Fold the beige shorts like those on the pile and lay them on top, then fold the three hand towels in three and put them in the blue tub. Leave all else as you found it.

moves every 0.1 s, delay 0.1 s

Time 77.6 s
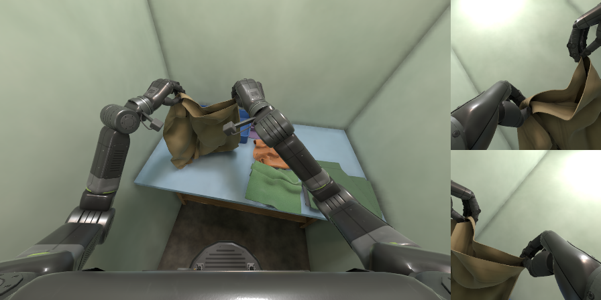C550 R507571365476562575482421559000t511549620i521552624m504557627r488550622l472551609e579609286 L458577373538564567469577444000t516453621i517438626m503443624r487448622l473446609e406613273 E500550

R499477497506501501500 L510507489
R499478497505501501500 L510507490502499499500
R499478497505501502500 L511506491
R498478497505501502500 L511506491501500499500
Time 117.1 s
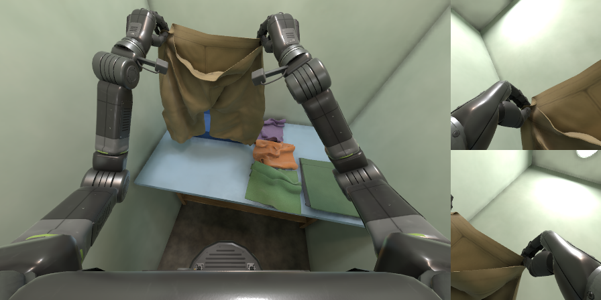C550 R525533380476537590491407536000t511550620i521552624m504557627r488550622l472551609e588591296 L451533393521537590491593464000t515454621i518440626m504443625r488449622l472446610e416597295 E500550

L500497498500500500500
hold
L500499498
hold
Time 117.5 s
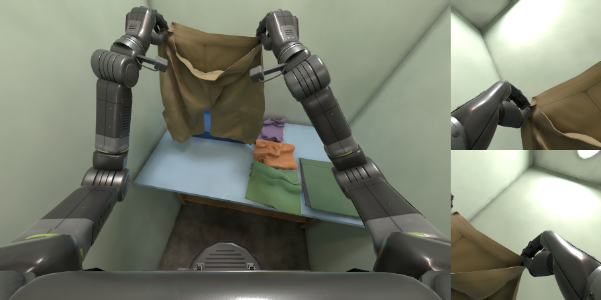C550 R524532380477537590490407536000t511550620i521551624m504557627r488550622l472551609e588590297 L451532393521538590492593463000t515454621i518440626m504443625r488449622l472446610e416597295 E500550

R501499498
E499500
E489499
E467498
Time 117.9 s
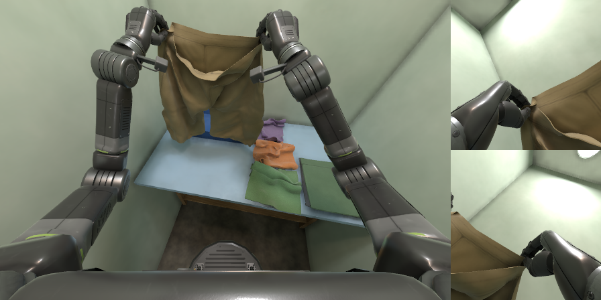C550 R524532380477537590490407536000t511550620i521551624m504557627r488550622l472551609e588590297 L451532393521538590492593463000t515454621i518440626m504443625r488449622l472446610e416597295 E500550

E437496
E405494
E377493
E356492
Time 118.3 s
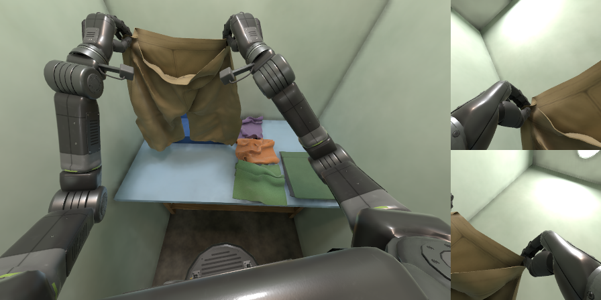C550 R491533381458537583483407533000t511550620i521551624m504557627r488550622l472551609e571591314 L417533379501538593500593462000t515454621i518440626m504443625r488449622l472446610e404597276 E488549

E343491
E338490
E344491
E359492
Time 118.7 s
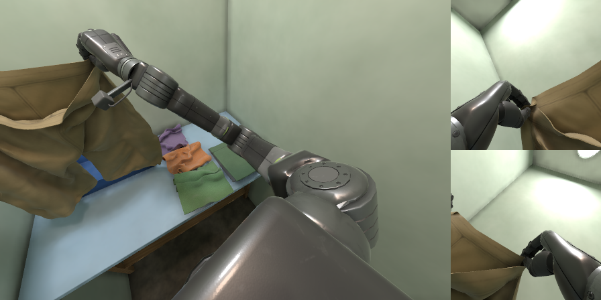C547 R402534347417537542467407516000t511550620i521551624m504557627r488550622l472551609e506592340 L344534300446538575522593469000t515454621i518440626m504443625r488449622l472446610e394598210 E451547

E382493
E413495
E447497
hold
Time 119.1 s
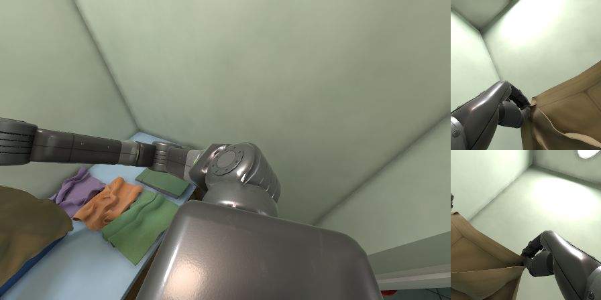C545 R354534279407537493463407497000t511550620i521551624m504557627r488550622l472551609e447592327 L329534209415538537535593485000t515454621i518440626m504443625r488449622l472446610e418599158 E420545

hold
hold
hold
hold
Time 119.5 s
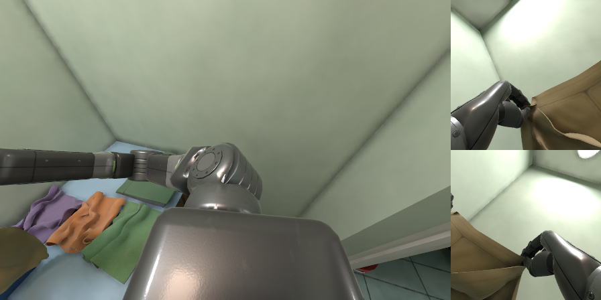C545 R350535265408537485463407493000t511550620i521551624m504557627r488550622l472551609e438592321 L331535193412538529536593488000t515454621i518440626m504443625r488449622l472446610e425599151 E415545

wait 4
E506500
E524501
E553503
E585505
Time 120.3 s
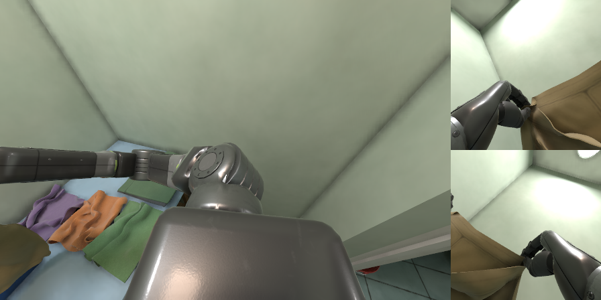C545 R351535269408537487463407494000t511550620i521551624m504557627r488550622l472551609e440592323 L330535198413538531535593487000t515454621i518440626m504443625r488449622l472446610e423599153 E417545

E615507
E639508
E655509
E662509
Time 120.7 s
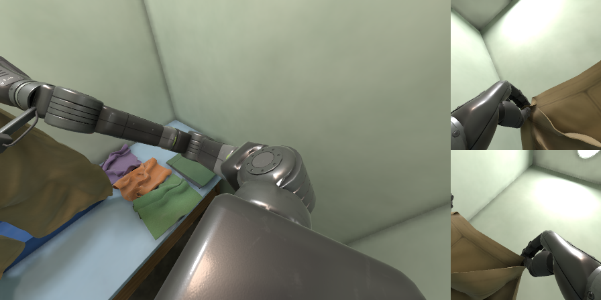C547 R381534326411537526464407510000t511550620i521551624m504557627r488550622l472551609e485592339 L333534270433538564527593474000t515454621i518440626m504443625r488449622l472446610e399598191 E441547

E658509
E646509
E626508
E598506
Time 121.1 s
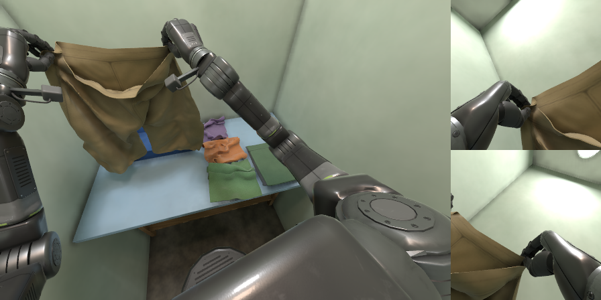C549 R469533379446537576478407530000t511550620i521551624m504557627r488550622l472551609e557591324 L396533365488538592505593463000t515454621i518440626m504443625r488449622l472446610e398598261 E479549

E564504
hold
hold
hold
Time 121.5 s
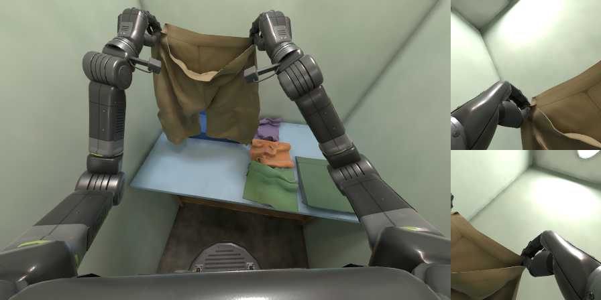C550 R521533380475537589490407536000t511550620i521551624m504557627r488550622l472551609e586590299 L448533392519538591492593463000t515454621i518440626m504443625r488449622l472446610e415597294 E499550

hold
hold
hold
hold
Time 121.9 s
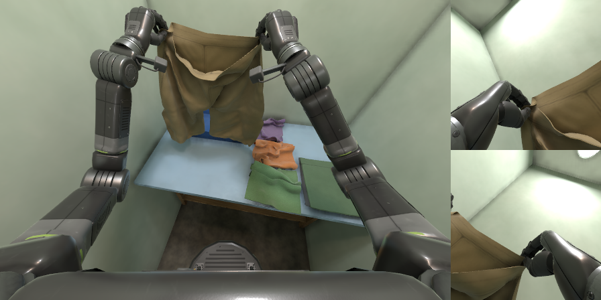C550 R524532380477537590490407536000t511550620i521551624m504557627r488550622l472551609e587590297 L450533393521538590492593463000t515454621i518440626m504443625r488449622l472446610e416597295 E500550

R500499497 L499499498
R498504495499500500500 L497504496499499500500
R494511492497500500500 L494511493498498500500
R489520488496500499500 L491520488496498501500
R486526485495500499500 L488526485496497502500
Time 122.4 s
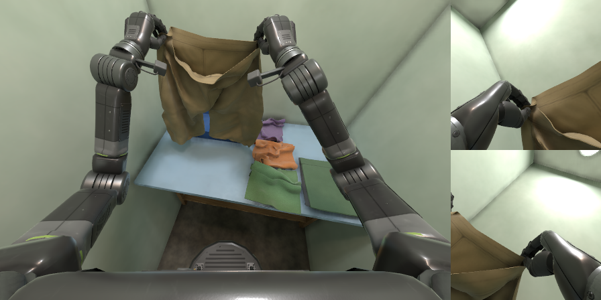C550 R522536378477540589490408538000t511550620i521551624m504557627r488550622l472551609e587592297 L449536391520539590492592461000t515454621i518440626m504443625r488449622l472446610e416599294 E500550

R486530482495499499500e499515491 L487530482495497502500
R489530480494499499500 L489530481495497501500
R493529479495500498500 L493529479494498501500
R495529477494500498500 L496528477494498501500
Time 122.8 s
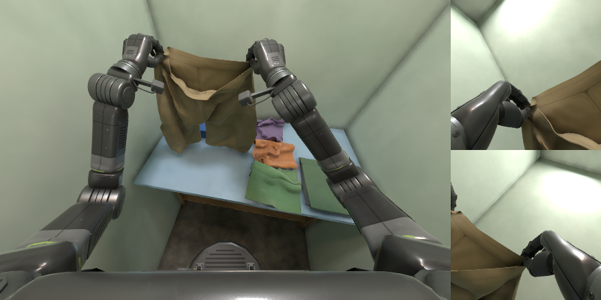C550 R517548371477546586488411545000t511550620i521552624m504557627r488550622l472551609e587597294 L445548384516546588492589455000t515454621i518440626m504443625r488449622l472446610e413606286 E500550

R496528474494500499500 L496528474494498501500
R496527471494500499500 L496527472495499501500
R495527469495500499500 L495527470494499501500
R494527468495500498500 L495527468494499501500
